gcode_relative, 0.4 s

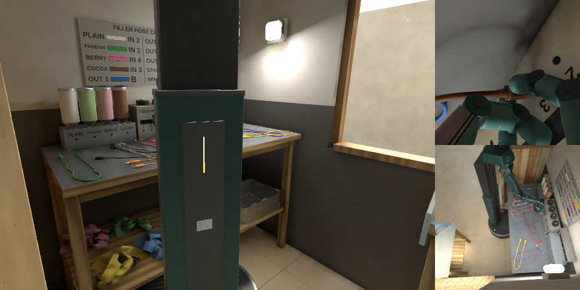R 514 36 46, 45 15 -88, 84 28 47, 22, tips 0 29 107, 10 6 148, -15 9 151. Base. Camera -789 169 298, 92 -31 -25, -32 -95 1

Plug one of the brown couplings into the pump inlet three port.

G91 G1 X4.2 Y6.0 Z-0.6 A0.0 B0.0 C0.0 S6.9
